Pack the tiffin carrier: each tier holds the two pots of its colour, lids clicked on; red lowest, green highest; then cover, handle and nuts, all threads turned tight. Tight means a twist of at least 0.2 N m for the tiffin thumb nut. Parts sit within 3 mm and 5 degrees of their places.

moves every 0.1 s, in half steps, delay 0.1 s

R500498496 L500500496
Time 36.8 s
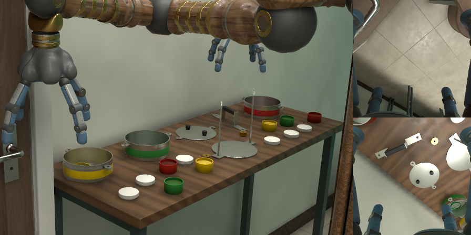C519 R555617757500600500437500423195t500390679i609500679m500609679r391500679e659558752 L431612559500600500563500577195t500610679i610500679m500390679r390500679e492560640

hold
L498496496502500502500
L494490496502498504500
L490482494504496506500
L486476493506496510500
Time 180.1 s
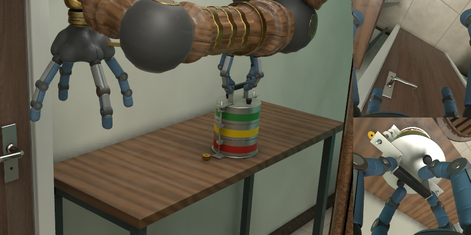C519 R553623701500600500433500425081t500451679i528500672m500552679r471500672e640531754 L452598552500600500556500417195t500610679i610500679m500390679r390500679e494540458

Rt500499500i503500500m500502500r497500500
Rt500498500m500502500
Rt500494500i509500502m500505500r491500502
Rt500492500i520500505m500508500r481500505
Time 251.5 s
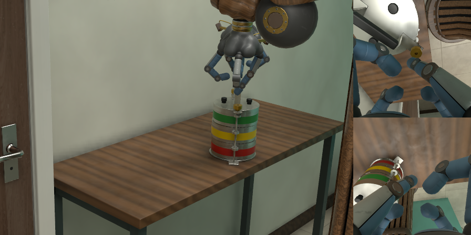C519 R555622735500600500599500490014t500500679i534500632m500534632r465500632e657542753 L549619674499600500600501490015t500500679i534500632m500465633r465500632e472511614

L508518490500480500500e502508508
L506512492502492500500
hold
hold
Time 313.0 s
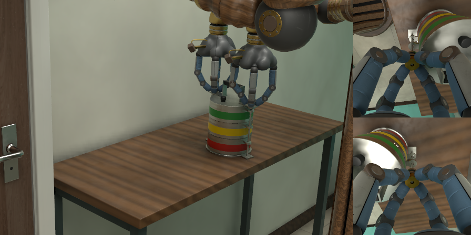C519 R535631722500600500518500598019t500480677i520500677m499519678r481499677e634566754 L562631687500600500402500519019t500519677i519500678m500481678r481500677e482526630

R502496498500532500500t500514492i478500487m502477486r521501487 L500498498500532500500
R500498496500526500500e498500500 L500498498500526500500m500523486
R500498496500516500500 L500498498502516500500t500485491i473500483m500526483r523500486
Lt500482490i470500480m500529481r527500483
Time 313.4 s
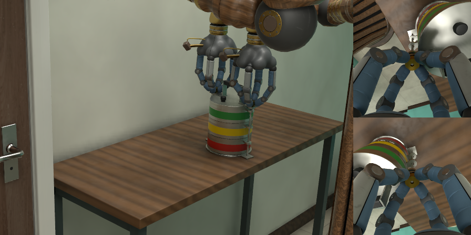C519 R535631722500600500542501591019t500480677i520500677m500519678r481499677e634567754 L562631687500600499409500542019t500519677i519500678m500481678r481501677e481528630

Rt500515491i476500486m501476485r522501487 Lt500480488i467500477m500532478r529499480
Rt500517489i473500483m501472482r525501484
Rt500520488i470500480m501469479r528501481
Rt500521487i469500479m501468478r530501480 Lr529500481
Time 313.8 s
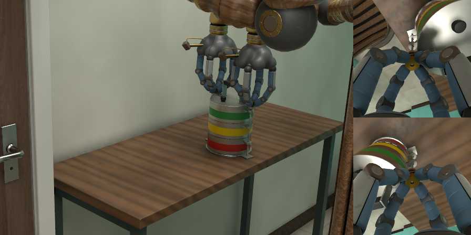C519 R535631722500600499544501590019t500480677i520500677m500519677r481500677e634567754 L562631687500600500410500544018t500519677i519500678m500481678r481500677e481528630

Rt500520487
R500494496m502468478 L500496498
Rt500515491i476500485m501475484r523501486 Lt500485491i474500483m500525484r522500486
Rt500505498i491500496m500491496r508500496 Lt500495497i491500495m500509495r508500496
Rt500499500i501500500m500501500r499500500 Lt500501500i501500500m500499500r499500500
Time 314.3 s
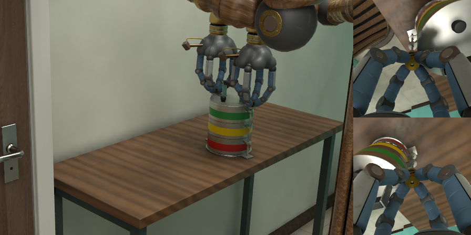C519 R535631722500600500544500590019t500481677i519500677m499519677r481500677e634567754 L562631687500600500410500544018t500519677i519500678m500481678r481500677e481528630

Rt500499500i501500500 L500496498t500501500i501500500m500499500r499500500
Rt500498499i501500499m501501499r499500499 Lt500502500i501500500m500499500r499500500
R502496498t500498499i501500499m500501499r499500499 Lt500502499i501500499m500499499r498500499
Rt500495500i505500500m500506500r495500500 Lt500506500i506500499m500494499r495500500
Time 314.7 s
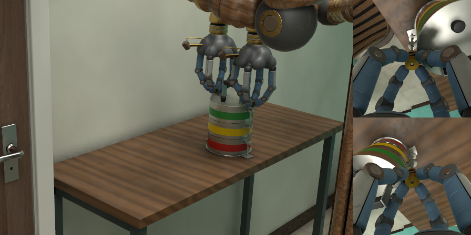C519 R535630722500600500544501590024t500478677i522500678m499522678r479499678e634567754 L562630687500600500410500544023t500521677i522500679m500478678r479500678e481527630

Rt500494501i507500500m500507500r493500501 Lt500506501i508500500m500493500r493500501
Ri506500501m501506501
Rt500497501 Lt500503501i503500501
Rr498501501 Lr498500501
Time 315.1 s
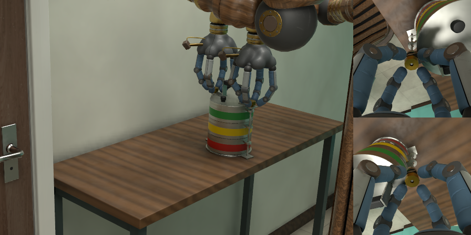C519 R535630722500600499544501590036t500472678i528500678m500528678r472499678e634567754 L562630687500600500410500544036t500527678i529500678m500472678r472500678e481527630

Lt500501501
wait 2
R500498496502462500500 L500498496500462500500e504494502
R498498496502428500500t500501500i499500500m500499500r501500500 L500498496500426500500t500499500i499500500m500501500r501500500
R500498496502424500500t500503499i496500498m500496498r505500498 L500496496500422500500t500497498i496500498m500503498r505500498e504492502
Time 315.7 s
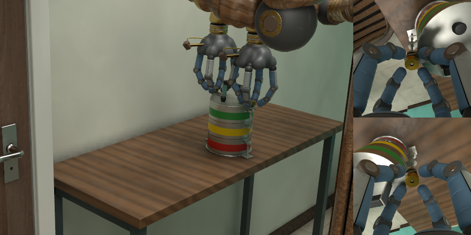C519 R535630722500600500533500594038t500471678i529500678m500529678r471500679e634566754 L562630687500600500406500533038t500529679i529500679m500471678r471500679e481526630

R500500496500434500500t500501500i499500500m500499500r502500500 L500498496500434500500t500498500i498500500m500501500r502500500
R500498496500460500500t500506501i494500501m500494501r507500500 L502498496500462500500t500494501i494500501m500506501r507500501
Rt500508501i492500501m500492501r503500501 Lt500492501i492500501m500509501r503500501
R500498498t500504500i496500500m500496500r505500500 Lt500495500i496500500m500506500r505500500
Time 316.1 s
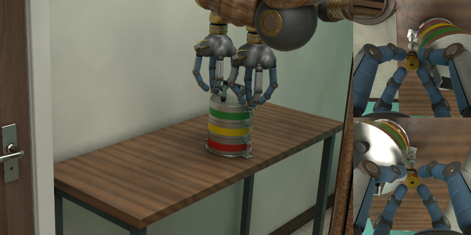C519 R535630722500600500486500599030t500475679i525500679m500525679r475500679e634564754 L562630687500600500401500486030t500524679i525500679m500474679r475500679e482525630

Rt500504500i495500500m500495500r505500500 L500500498500500500500t500496500i495500500m500506500r505500500
Rt500508496i489500494m500488494r512500494 Lt500493496i491500495m500508495r510500495
Rt500517490i477500486m500476486r523500486 Lt500487493i482500490m499517490r518500490
Rt500515491i479500487m500479487r520500487 Lt500487492i481500489m499518489r518500489
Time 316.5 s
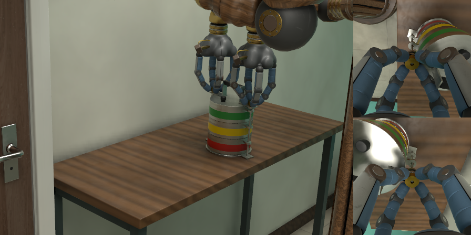C519 R535630722500600500486500599021t500480679i520500679m500520679r479500679e634564754 L562630687500600500401500486021t500520679i521500679m501479679r479500679e482525630

Rt500513493i483499490m500482489r517500490 Lt500491495i487500493m499513493r513500493
R500498496500506500500 L500498496500506500500t500490495i485500492m499514492r514500492
R500498496500512500500t500513493i482499490m500481489r518500490 L500500496500514500500t500489494i484500491m500516491r515500491
R500498496500522500500t500514492i481500489m500480488r520499489e496500500 L500500498500524500500r516500491e500502500
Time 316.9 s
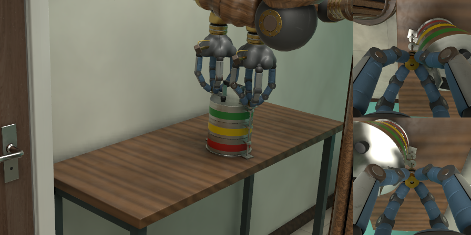C519 R535630722500600500489500599020t500480678i520500678m500520678r480501678e634565754 L562630687500600499401500489021t500520678i520500678m500479678r480500678e482525630

R500498496502532500500t500513492i482500489m499481489r518499489 L500500498500532500500
R500498496502538500500t500515491i479501487m499478487r521498487 L500500496502536500500t500487493i482501490m501518490r518499490
R500498498500540500500t500513492i481502489m498480488r518497489 L500498496502538500500t500485491i479502487m502521487r521497487
R500498498500538500500t500513493i481503489m496480488r519496489 L500498498500538500500t500487493i481504489m503519489r520496489e500506502
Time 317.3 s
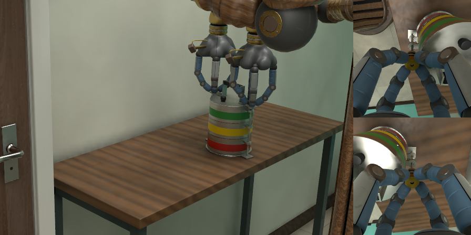C519 R535631722500600501515499599018t500481678i519498677m503519678r481502677e633565754 L562630687500600500401500514019t500519678i519497678m498480678r480502678e482526630

R500498498500536500500t500516491i477504486m496476485r522495486 L502498498500538500500t500489494i484505491m505517491r518496490
R500498496500532500500t500519489i474504483m495473482r526495483 L502498498500534500500i483506490m506518490r518495489
R500498496500526500500t500518489i475505484m495474483r525495484e498502500 L500498498500526500500t500486492i480506488m506520488r521494487
R500498496500516500500t500514492i480505488m495479487r519494488 L500498498500514500500t500484490i478507486m506523486r524494485
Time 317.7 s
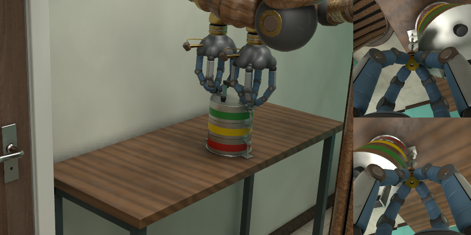C519 R535631722500600500542500591018t500481677i519498677m503519677r481502677e634567754 L562631687500600499409500542019t500518678i519497677m498480677r481502677e481527630

Rt500516491i477505486m494476485r523494486 Lt500482490i475507484m506526484r526494484
Rt500518489i474505483m494473482r526493483 Lt500483489r526494483
Rt500521487i471506480m494470479r529493480 Lt500482489i474507483m506527483r527493483
Rm494470480r529493481 Li474508483m506526483
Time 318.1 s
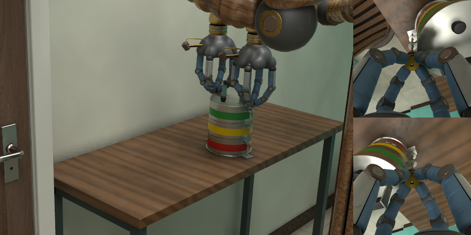C519 R535631722500600500544500590018t500481677i519498677m502519677r481502677e633567754 L562631687500600499410500543018t500518677i519498677m498480677r481502677e481528630

Ri471506481
hold
R500496498 L500496496
R500494498t500516491i478504487m496477486r522496487 Lt500487492i480504488m504521488r520496488
Rt500506497i492502496m498492496r508498496 L502494496t500495498i493502497m502507497r507498497
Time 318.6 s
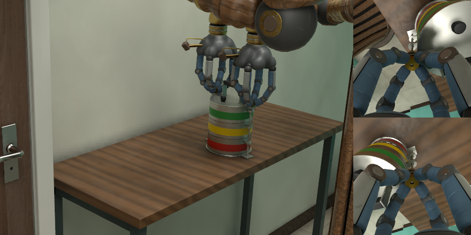C519 R535631722500600500544500590018t500481678i519499677m501519677r481501677e633567754 L562631687500600499410500543018t500518677i519499677m499480677r481501677e481528630

Rt500499500i501500500m500501500r500501500 Lt500501500i501500500m500499500r499500500
Ri501500500m500501500r499500500 Lt500501500i501500500
Rt500499499i501500499m500501499r499500499 Lt500501499i501500499m500498499r499499499
Rt500498499i502500499m500502499r499499499 Lt500501499i502500499m500498499r499499499
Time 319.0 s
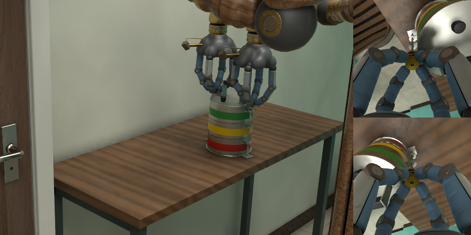C519 R535630722500600500544500590022t500479678i521498678m502521678r478502678e633567754 L562630687500600499410500543023t500521678i521499678m498478678r479502678e481527630

Rt500494500i506501500m500506500r495499500 Lt500506500i506500500m501494500r495499500
Rt500493501i507501501m499507501r492498501 Lt500508500i507501500m501494501r493499500
R502498496r494499501 Lt500507501i506501501r494499501
Ri504501501r497499501 Lm501497501
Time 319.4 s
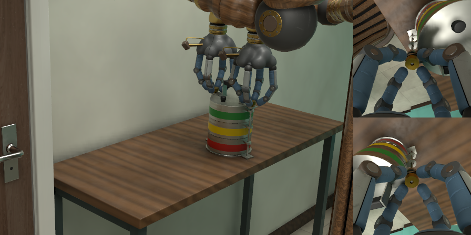C519 R535630722500600500544500590034t500473678i526499678m501527678r473501678e633567754 L562630687500600499410500543034t500527678i526499678m499473678r474501678e481527630

Rm499502501
R500498496t500499500
Rm499501500
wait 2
R500498498502464502500 L498500498502464500500e502494500
R500498498502428502500t500501500i499500500m500499500r501500500 L498500498502430500500
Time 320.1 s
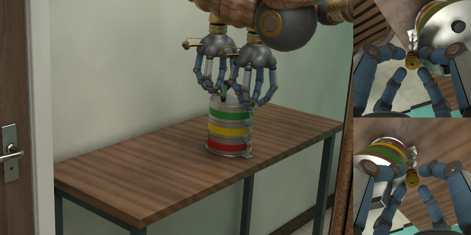C519 R535630722500600500540500592039t500471679i529500678m500529679r471500679e634566754 L562630687500600500408500540038t500529679i528500678m500471678r472500678e481526630

R502496498500422500500t500503499i496500498m500495498r505500498 L500498496502424500500t500496498i496500498m500505498r504500498e502494500
R502498496500434498500t500502500i499500500m500498500r502500500 L500500496500434500500t500498500i499500500m500501500r501500500
R500498496500462500500t500506501i494500501m500494501r504500501 L500500498500462500500t500493501i494501501m500506501r506500501
R500498496500488500500t500509501i492500501m500492501r503500501 L500500498500488500500t500497501i499501501m500501501r501500501
